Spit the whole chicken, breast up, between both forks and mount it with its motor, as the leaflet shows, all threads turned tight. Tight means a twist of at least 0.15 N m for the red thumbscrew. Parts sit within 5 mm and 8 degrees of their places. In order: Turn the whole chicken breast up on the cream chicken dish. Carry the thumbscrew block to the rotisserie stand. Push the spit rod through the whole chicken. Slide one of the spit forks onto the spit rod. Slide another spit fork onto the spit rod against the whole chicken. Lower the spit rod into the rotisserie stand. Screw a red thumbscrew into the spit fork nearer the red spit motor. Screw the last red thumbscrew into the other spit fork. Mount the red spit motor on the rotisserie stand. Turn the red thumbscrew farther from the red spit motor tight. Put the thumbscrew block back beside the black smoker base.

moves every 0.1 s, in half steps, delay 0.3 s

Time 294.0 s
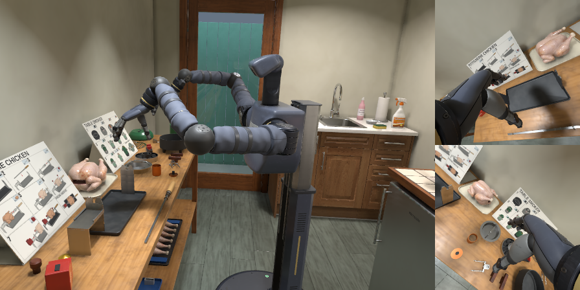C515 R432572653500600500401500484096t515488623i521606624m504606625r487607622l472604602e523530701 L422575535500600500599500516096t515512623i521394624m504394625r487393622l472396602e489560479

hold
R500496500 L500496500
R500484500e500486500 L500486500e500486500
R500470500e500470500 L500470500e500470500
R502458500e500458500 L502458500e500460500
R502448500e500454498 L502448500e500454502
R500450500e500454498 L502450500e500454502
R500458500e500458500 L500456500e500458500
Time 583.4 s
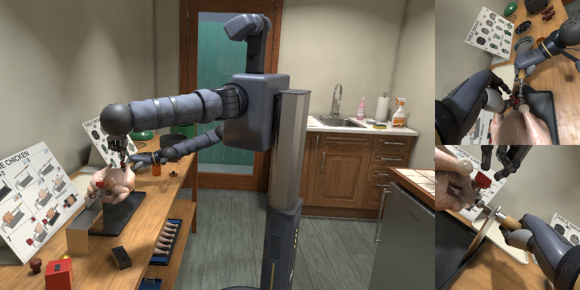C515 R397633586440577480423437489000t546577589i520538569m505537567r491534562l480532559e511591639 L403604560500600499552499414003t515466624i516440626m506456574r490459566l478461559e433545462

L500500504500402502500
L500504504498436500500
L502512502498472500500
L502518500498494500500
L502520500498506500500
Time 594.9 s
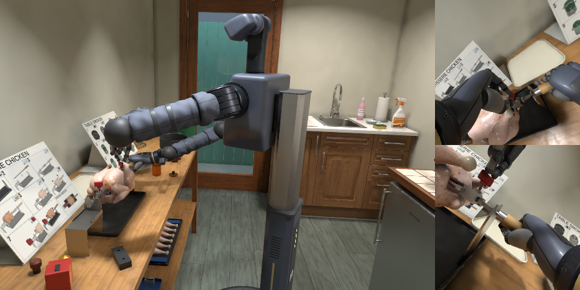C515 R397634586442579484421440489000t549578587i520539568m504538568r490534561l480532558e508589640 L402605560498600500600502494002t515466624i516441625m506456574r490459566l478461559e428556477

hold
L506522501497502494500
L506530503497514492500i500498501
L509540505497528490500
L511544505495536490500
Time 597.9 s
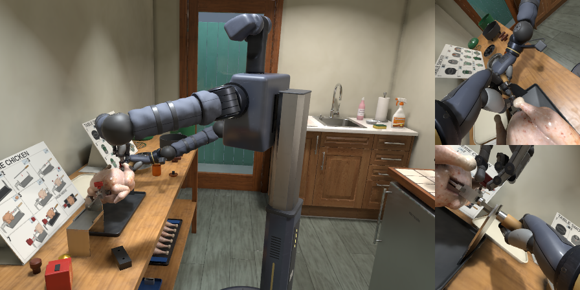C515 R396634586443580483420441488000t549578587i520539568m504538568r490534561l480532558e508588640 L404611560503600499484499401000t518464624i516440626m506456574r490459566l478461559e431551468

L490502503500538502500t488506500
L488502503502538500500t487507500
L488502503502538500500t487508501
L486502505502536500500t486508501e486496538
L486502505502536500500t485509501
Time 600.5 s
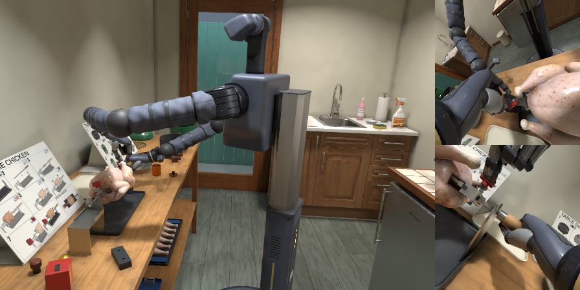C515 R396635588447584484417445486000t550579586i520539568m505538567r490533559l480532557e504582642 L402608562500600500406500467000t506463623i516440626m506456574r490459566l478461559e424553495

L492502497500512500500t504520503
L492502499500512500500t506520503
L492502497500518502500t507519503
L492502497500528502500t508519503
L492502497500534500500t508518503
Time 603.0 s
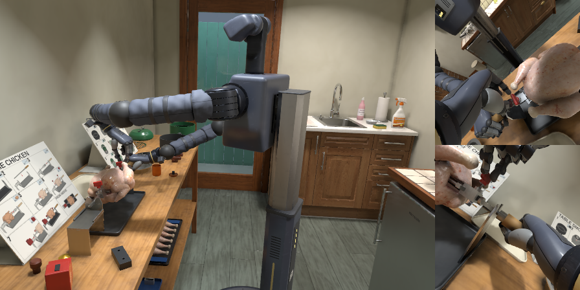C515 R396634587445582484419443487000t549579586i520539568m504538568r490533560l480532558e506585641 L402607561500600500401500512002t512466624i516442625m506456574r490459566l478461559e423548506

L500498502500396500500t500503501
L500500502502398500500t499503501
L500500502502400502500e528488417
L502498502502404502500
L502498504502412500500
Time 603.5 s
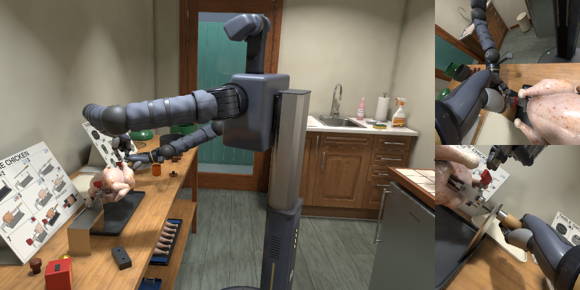C515 R396634587445582484419443487000t549579586i520539568m504538568r490533560l480532558e506585641 L402604560500600499430499428001t516464624i516441625m506456574r490459566l478461559e425548481

L502498504502422500500
L502500504502428500500
L502500502500430500500e509500485
L502500502500428500500e507524493
L500500502500424500500e506550503
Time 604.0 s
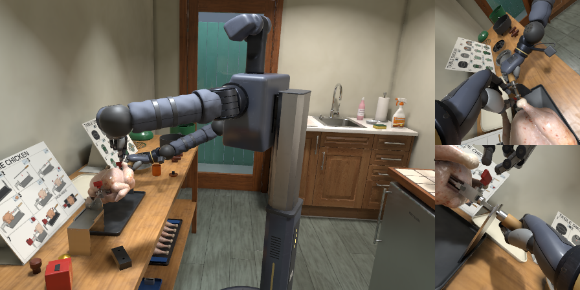C515 R396634587445582484419443487000t549579586i520539568m504538568r490533560l480532558e506585641 L402604560500600499508499400002t515466624i516441625m506456574r490459566l478461559e431544464

L498500502500414500500e500560522
L498500502500402502500
L498498502500396502500
L498498502498402502500
L500504502498436500500
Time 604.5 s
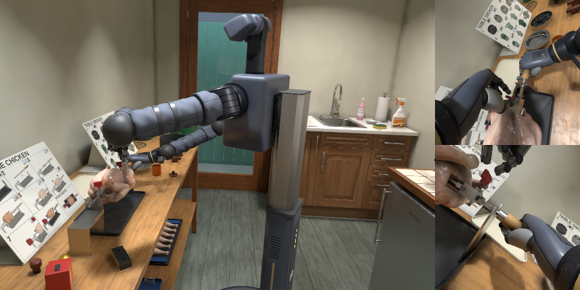C515 R396634587445582484419443487000t549579586i520539568m504538568r490533560l480532558e506585641 L403604560501600500572499430002t515466624i516441625m506456574r490459566l478461559e433552464

L500510502498472500500
L502518500498496500500
L502520500498506500500
L502518500498514498500
L504520502498520496500i500499501
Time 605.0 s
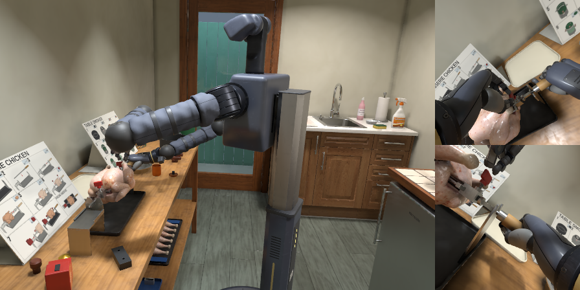C515 R396634587445582484419443487000t549579586i520539568m504538568r490533560l480532558e505585641 L402605560499600501600501491002t515466624i516441625m506456574r490459566l478461559e430560477

L504520500498514496500
hold
hold
Li499499501
L506522499497506494500
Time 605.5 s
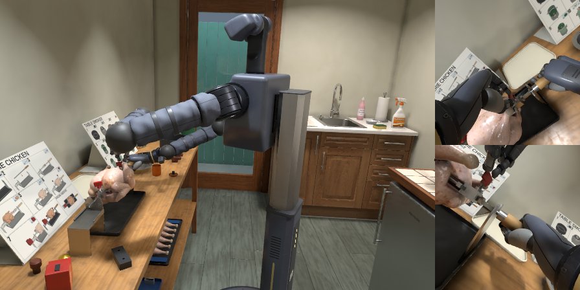C515 R396634587445582484419443487000t549579586i520539568m504538568r490533560l480532558e506585641 L402606561498600501598502481002t515466624i516441625m506456574r490459566l478461559e430559474

L508532497497520492500
L510538497497532490500i500501500
L510540497497536490500
L510538499497538490500i500502500e509492475
L498514502500538496500i500503499
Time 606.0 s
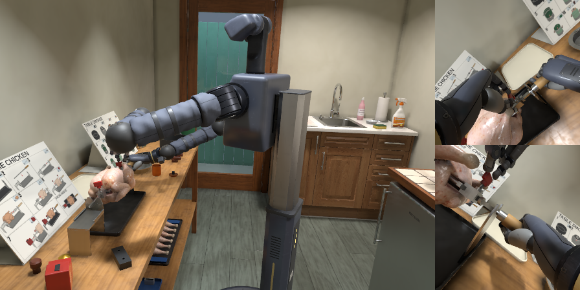C515 R396634587445582484419443487000t549579586i520539568m504538568r490533560l480532558e505585641 L402606561498600501597502475003t515466624i515439626m506456574r490459566l478461559e431559473

L502504500500536498500
L502502498500536500500
L500500498502538500500
L500502498502538498500t497502500i500499500
L500502498500536498500
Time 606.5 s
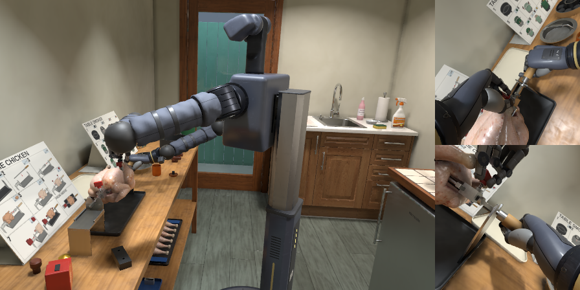C515 R396634587445582484419443487000t549579586i520539568m504538568r490533560l480532558e506585641 L403611560502600499583498444001t516465624i516441626m506456574r490459566l478461559e433557467

L498502496500536500500t495503500
L498502496500538500500t494505501
L498504496500538500500
L495504494500536500500t493507501
L495504494500536500500t492507501
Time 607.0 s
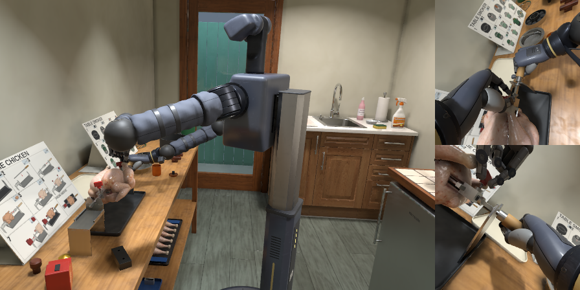C515 R396634587445582484419443487000t549579586i520539568m504538568r490533560l480532558e505585641 L404610561502600499559498419000t518463624i516441625m506456574r490459566l478461559e434554463

L495504494502538500500e498492500
L495506494502538500500t491508501
L493506493500538500500t491509501
L493506493500538500500t491509501
L495506494502536500500t491510501
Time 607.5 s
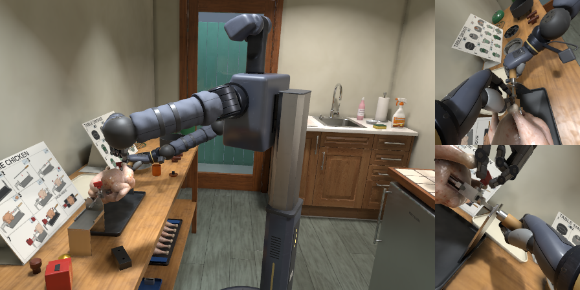C515 R396634587445582484419443487000t549579586i520539568m504538568r490533560l480532558e505584641 L404610561502600499528499404000t518463624i516441625m506456574r490459566l478461559e434552463

L495506494502536500500t491511501
L495506494502538500500
L493506495502538500500t491512502
L491506495500536500500
L492506497500536500500t491513502
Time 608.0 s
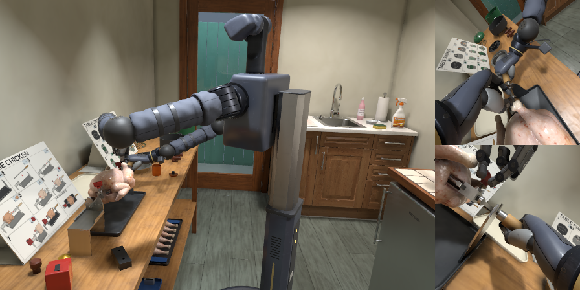C515 R396634587445582484419444487000t549579586i520539568m504538568r490533560l480532558e505584641 L404610561502600499494499400000t516463623i516441625m506456574r490459566l478461559e432553466

L492506497502538502500t490514502
L492506499502538502500e489500527
L492506499500536500500t489514501
L490506501500536500500
L490506501502538500500
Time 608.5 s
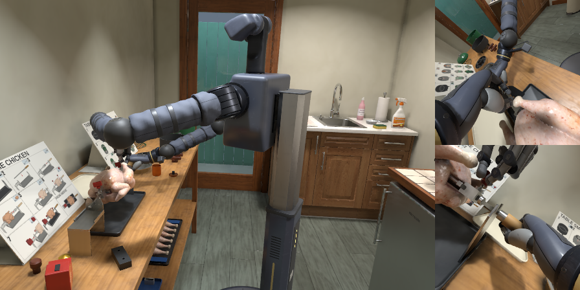C515 R396635587446583484418444487000t550579586i520539568m504538567r490533560l480532558e504584641 L405610560502600499461500408000t516464624i516441625m506456574r490459566l478461559e430556472

L490506503502538502500t488512501
L488506503502534502500t487512501
L488506505502524500500t486512501
L489506507500516500500t485512501
R498500504492496501500 L498502504500498500500
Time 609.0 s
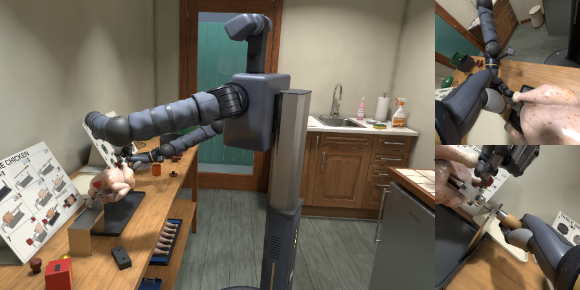C515 R396635587447583484418445486000t550579586i520539568m504538567r490533560l480532558e504583642 L405610559502600499432501427003t518466624i516441625m506456574r490459566l478461559e427556481

Lt484512500
Lt485510499
Lt487509499
Lt487508500
L490502505500502502500
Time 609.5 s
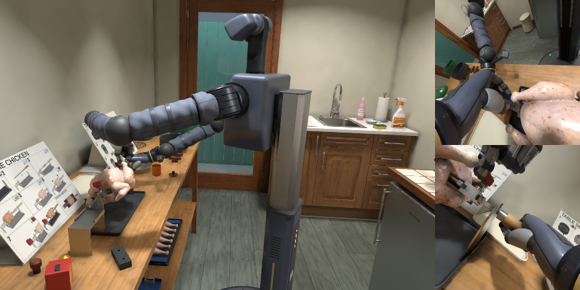C515 R396635588448584484417446486000t550579585i520539568m504538567r490533560l480532558e503581642 L405610559503600499426501432005t514468625i516441625m506456574r490459566l478461559e427556482

R502500500 L483496506502514504500t488507500
L473490511505528508500
R502500502 L475490513505536508500
L483490512502538504500
L487490509502538502500t482512500
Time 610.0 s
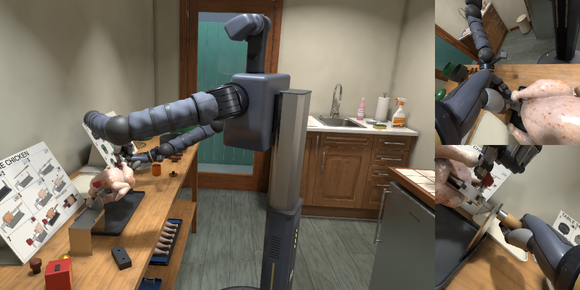C515 R395635588448584484417446486000t550579586i520539568m504538567r490533560l480532558e503581642 L404610559502600499422501438002t516466625i516441625m506456574r490459566l478461559e427556484

L487490511502536504500t481513500
L489490511502528504500t480514500
L489490511504520502500t479516500
L489492511504516502500t479517500
L493498511502514502500t483515500
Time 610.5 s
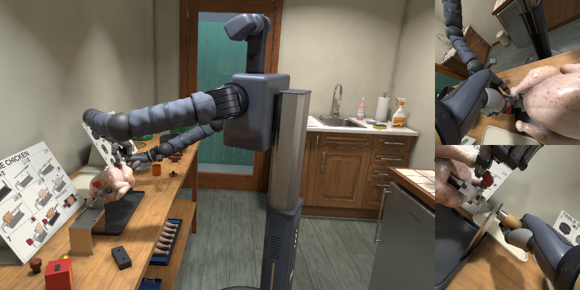C515 R395635588449585484416447485000t550579585i520539567m504538567r490533560l480532558e502580642 L403610559501600499406500466000t520462623i516441625m506456574r490459566l478461559e425556493

L495498511502512502500
L495498511502514502500t484515500
L495498513502524502500t485515500
L495498513502532502500e494486535
L495498513502536502500
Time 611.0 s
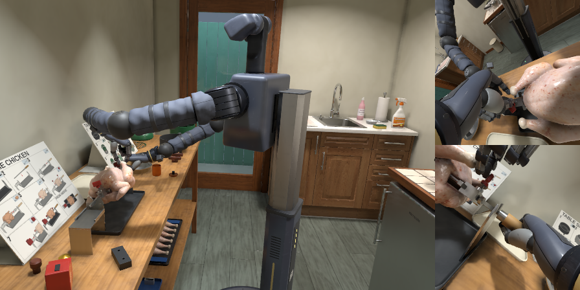C515 R395635588449584484417447486000t550579585i520539567m504538567r490533560l480532558e503581642 L402609559500600500402500478002t513465624i516441625m506456574r490459566l478461559e424555497

L495498513502538502500t485514500
L495500513502540502500
R505500493 L495500511502540500500t483515500e498484536
L495500507500538500500t489515501e497476532
L494500505500538500500t495515502e497474530
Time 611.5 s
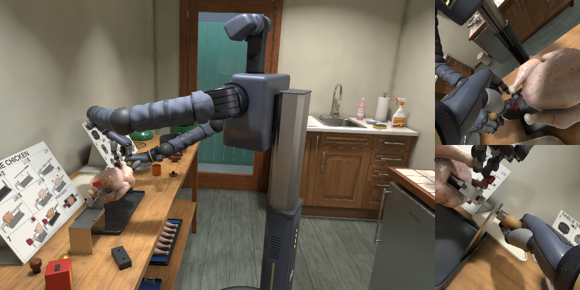C515 R395635589448584484417446486000t550579585i520539568m504538567r490533560l480532558e503581642 L402608560500600500400500507003t514466624i515440626m506456574r490459566l478461559e424553504

R503500494 L498500498500538500500t501506501e498476520
L500498498500534500500t509495501
L502498498500522500500t512488500
R504500496 Lt511488499
Lt508490499
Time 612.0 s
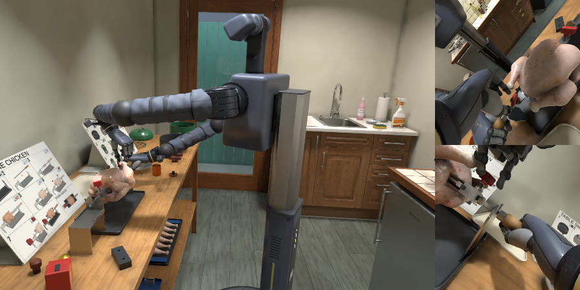C515 R395635588447584484417445486000t549579586i520539568m504538567r490533560l480532558e504582642 L402609561500600500409500542016t502479625i516441625m506456574r490459566l478461559e423548511

R504500498 Lt509490498
Lt509489498
L502500496500494500500t509489498
L505498491498474500500t509488498
R502500504 L509496491498454500500t510488498
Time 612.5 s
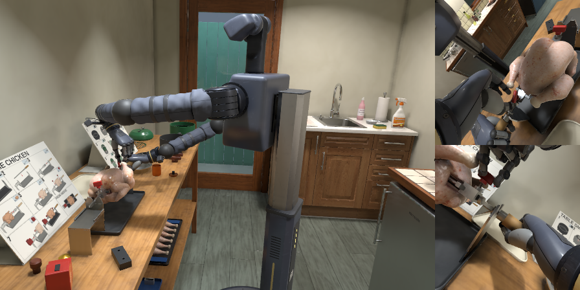C515 R395635588447583484418445486000t549579586i520539568m504538568r490533560l480532558e504583642 L402608561500600501412499548008t510472625i516441625m506456574r490459566l478461559e423547513

L507488491500444498500t511487497e497498456
L505482489500438498500t512485497
L501476490498420500500t513485496
L501474490498402500500t514488497
L499484490500394500500t513497499e511498394
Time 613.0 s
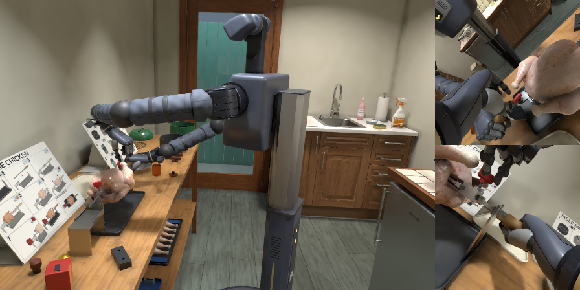C515 R395635587447583485418445486000t549580585i520539568m504538568r490534561l480532558e504583641 L403607561500600501401500517006t510469625i516441625m506456574r490459566l478461559e423548508

L500494498502394500500t502504501e517496396
L500498504502394500500t494509503
L501498506502396500500t492509503
R503500506 L500496504502400500500e530484417
L500496502502404500500
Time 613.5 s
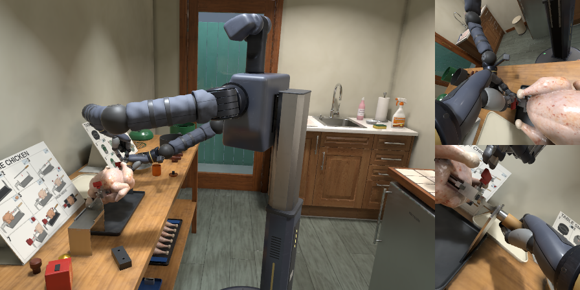C515 R395635587447583485418445486000t549580585i520539568m504538568r490533561l480532558e504583641 L402604559499600499426499433000t522458622i516441625m506456574r490459566l478461559e425547485

L502496502502414500500t499501500
L502498504502424500500
L500498504502428500500
L502500502500428500500e509508487
L502500502500426500500e508532495
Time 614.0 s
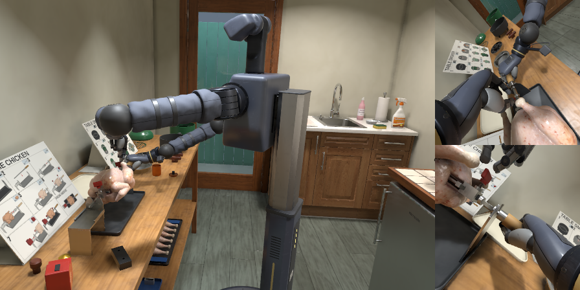C515 R395635587447583485418445486000t549580585i520539568m504538568r490533561l480532558e504583642 L402604560500600499504499400002t515465625i516441625m506456574r490459566l478461559e431544465

L500500502500422500500e507556505
L498498502500412502500e498558524
L496500500500400502500
L496498502500396502500
L498500502498408500500
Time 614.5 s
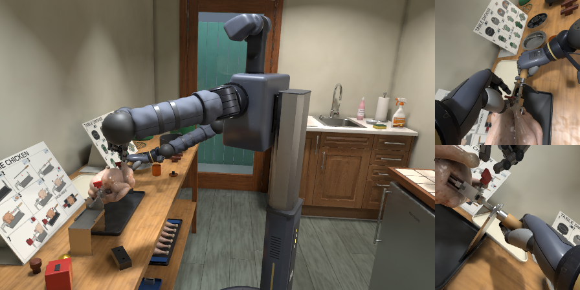C515 R395635587447583485418445486000t549580585i520539568m504538568r490533561l480532558e504583642 L403604560501600500568499427002t515466625i516441625m506456574r490459566l478461559e433549462

L500506502498444500500
L502512502498478500500
L502518500498498500500
L500520500498508500500
L502522500498516498500
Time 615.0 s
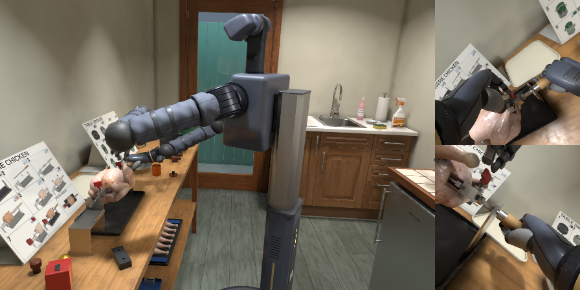C515 R395635588447583485418445486000t549580585i520539568m504538568r490533561l480532558e504583642 L402604560500600501600500491002t515466625i516441625m506456574r490459566l478461559e430559475

L502522500498518496500
L504522500498512496500i500498501
L504522500i500497501
hold
L504522500497502494500
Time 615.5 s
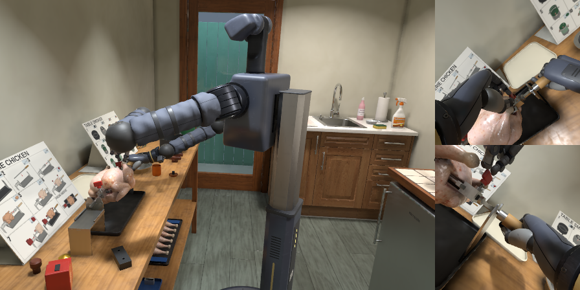C515 R396635588447583485418445486000t549580585i520539568m504538568r490533561l480532558e504583642 L402605560498600501598502482001t515466625i516442625m506456574r490459566l478461559e430559474

Li500497502
Li500497502
L504526502497506494500
L506536503497520492500i500496501e503496492
L508542503495532490500
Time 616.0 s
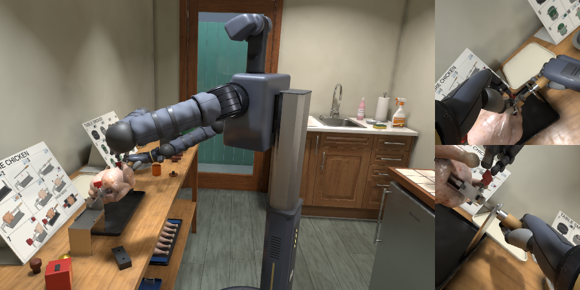C515 R396635587447583485418445487000t549580585i520539568m504538567r490533560l480532558e504583642 L402605560498600501598503481002t515466625i516441626m506456574r490459566l478461559e431559473

L510540499495536490500i500502499
L498512500500536496500i500502499
L500504500500538498500i500502499
L502502500500538498500i500502499
L500500498500536498500t498501500
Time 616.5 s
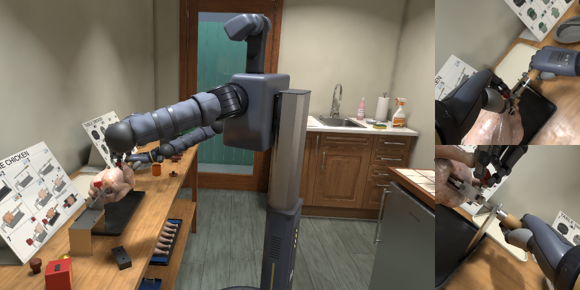C515 R395635587447583485418445486000t549580585i520539567m504538567r490533560l480532558e504583642 L403611560501600499591499459003t515466624i515438626m506456574r490459566l478461559e432558470

L498500498502536498500i500501500
L498500498502536500500t496503500
L498502496500534500500
L498502496500526500500t495504501
L496502496500516500500t494505501
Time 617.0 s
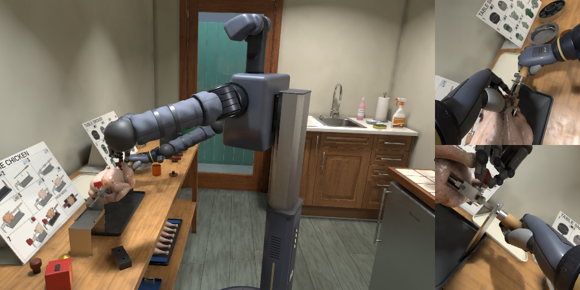C515 R395635587447583485418445486000t549580585i520539567m504538567r490533561l480532558e504583642 L403611561502600499572498431000t518464624i516440625m506456574r490459566l478461559e433555465

L498502496500514500500t493506501
L497502494500514500500t492506501
L495504494500512500500
L495504494500514500500t493507501
L497504494500524498500t493506500
